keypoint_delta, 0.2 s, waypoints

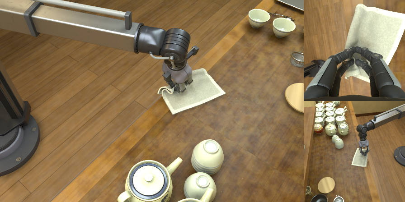R 98 760 668, 12 95 30, 71 13 -70, 0, tips 18 -2 147, 18 7 148, -18 9 148, -18 -7 148. Camera 791, 1 79 61, 100 -1 0

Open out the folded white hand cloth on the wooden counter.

R514500497517502492517499492t500528481i500459470m500459471r500541470
